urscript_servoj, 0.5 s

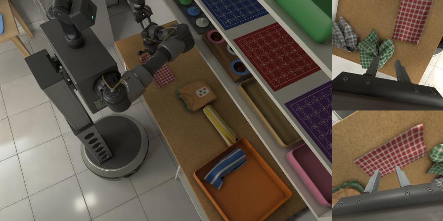R joints 98 -7 -120 103 -60 -8 37, 448 16 941, 17 2 -99, 31 95 7, 44. L joints 102 43 -117 109 -54 1 62, 528 251 999, 14 -24 -96, -99 3 -15, 42. Torso joints 821. Base. Camera -63 -752 2175, 27 35 -90, 82 -57 2
servoj([1.7163, -0.1279, -2.0897, 1.7975, -1.0509, -0.1435, 0.6491]) # right
rq_move(154) # right
servoj([1.7810, 0.7520, -2.0436, 1.9013, -0.9339, 0.0165, 1.0821]) # left
rq_move(158) # left
set_torso([0.821])
set_base([0.000, 0.000, 0.0000])

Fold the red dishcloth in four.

servoj([1.7262, -0.1699, -2.1073, 1.7146, -1.0323, -0.0683, 0.4438]) # right
servoj([1.7838, 0.7367, -2.0447, 1.8615, -0.9443, 0.0204, 1.0563]) # left
set_base([0.000, 0.000, -0.0001])
